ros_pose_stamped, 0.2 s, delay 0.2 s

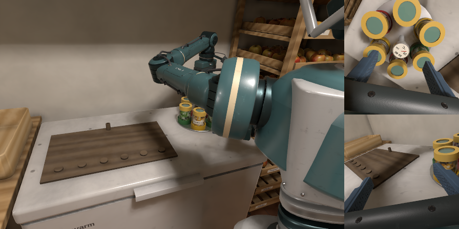R 325 246 112, 8 99 -11, 100 -8 0, 108. L 530 355 188, 1 0 -100, -91 42 -1, 80. Base. Camera -413 219 506, 85 25 -45, 31 -95 5
right_pose: {position: {x: 0.3250, y: 0.2457, z: 0.1122}, orientation: {x: -0.544, y: -0.506, z: -0.492, w: 0.453}}
right_gripper: {position: 0.1078}
left_pose: {position: {x: 0.5298, y: 0.3548, z: 0.1880}, orientation: {x: -0.536, y: 0.844, z: -0.002, w: 0.003}}
left_gripper: {position: 0.0805}
base: {forward: 0.0000, left: 0.0000, turn_left: 0.000}

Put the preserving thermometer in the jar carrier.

finished: true
